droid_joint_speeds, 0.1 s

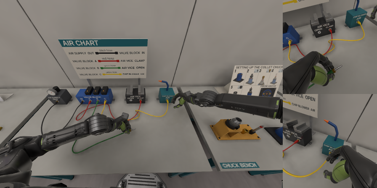R joints 98 56 -124 101 -114 20 -113, 530 -203 119, -3 42 -91, 100 8 1, 28, tips 15 25 124, 24 68 125, 7 68 125, -10 40 66, -22 39 59. L joints 33 49 -59 136 35 -79 91, 340 92 96, -18 -44 -88, -96 -12 26, 9, tips 14 -35 124, 23 -59 125, 6 -58 125, -10 -43 56, -22 -42 51. Torso joints 457. Base. Camera 104 4 629, 71 4 -70, 5 -100 0

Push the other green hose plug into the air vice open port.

[0.00, 0.00, 0.00, 0.00, 0.00, 0.00, 0.00, 0.71, 0.000, 0.000, 0.000, 0.000, 0.000, 0.000, 0.000, 0.000, 0.000, 0.000, 0.000, 0.000, 0.000, 0.000, 0.000, -0.01, -0.23, 0.08, -0.09, -0.19, -0.45, 0.56, 1.00, 0.000, 0.000, 0.000, 0.000, 0.000, 0.000, 0.000, 0.000, 0.000, 0.000, 0.000, 0.000, 0.000, 0.000, 0.000, 0.000, 0.000, 0.000, 0.00]
